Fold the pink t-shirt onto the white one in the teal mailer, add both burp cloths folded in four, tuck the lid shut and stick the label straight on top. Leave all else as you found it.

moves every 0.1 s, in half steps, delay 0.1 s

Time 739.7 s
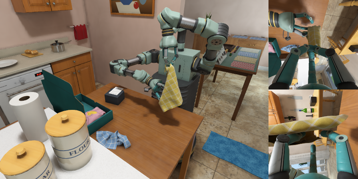C530 R551624451566517427527585545050t500467647i528516647m472516647e461613542 L546576453511596476599489502000t500505647i506499644m494490645e607539462

hold
hold
hold
hold
R502498504
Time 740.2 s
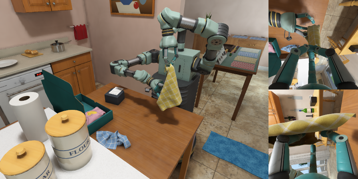C530 R552624450566517427527585545050t500467647i528516647m472516647e462614541 L546576453511596476599489502000t500505647i506499644m494490645e607539462

hold
hold
R502498504
hold
hold
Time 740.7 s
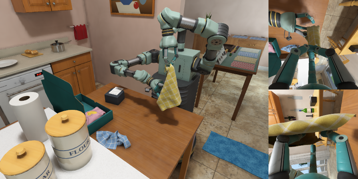C530 R552624450566517427527585545050t500467647i528516647m472516647e462614541 L546576453511596476599489502000t500505647i506499644m494490645e607539462

hold
hold
hold
hold
hold
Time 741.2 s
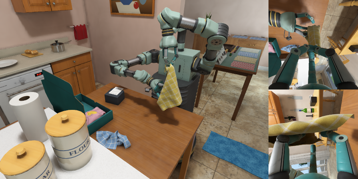C530 R552624450566517427527585545050t500467647i528516647m472516647e462614541 L546576453511596476599489502000t500505647i506499644m494490645e607539462

hold
hold
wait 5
Rt500505500i495498500m504498500
hold
Rt500505500i495497500m504498500e500504500
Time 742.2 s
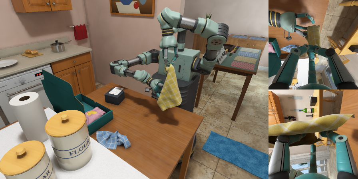C530 R552624450566517427527585545046t500469647i526515647m473515647e462614541 L546576453511596476599489502000t500505647i506499644m494490645e607539462

Rt500505500i496497500m504498500
R504498503t500505500i496497500m504498500
Rt500505500i495497500m504498500
Rt500505500i495497500m504498500
Rt500505500i495497500m504498500
